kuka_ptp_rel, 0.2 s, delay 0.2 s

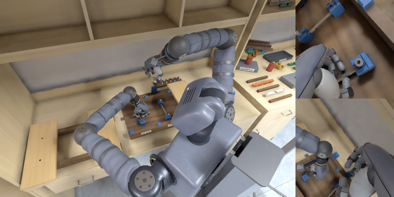R joints 146 35 -87 116 -70 95 -98, 359 -81 1136, 0 0 -100, 100 0 0, 10, tips 18 29 106, 18 65 108, 6 43 74, -10 40 66, -22 39 59. L joints 85 11 -91 90 97 -71 -37, 446 -67 778, 12 25 -96, 38 88 28, 8, tips 18 -31 107, 18 -63 108, 6 -43 73, -10 -40 67, -22 -40 58. Torso joints 532. Base. Camera -57 337 1624, 50 -47 -72, -68 -73 1

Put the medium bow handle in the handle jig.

R: PTP_REL {A1 0.05, A2 0.03, A3 0.03, A4 0.46, A5 0.02, A6 -0.11, A7 0.40}
R: GRIP(10.0)
L: PTP_REL {A1 1.41, A2 0.41, A3 0.27, A4 0.66, A5 1.20, A6 -0.49, A7 0.32}
L: GRIP(10.5)
L: SET_little({little_x 0.9, little_y 1.0, little_z 0.8})
SET_torso({t1 2.1})
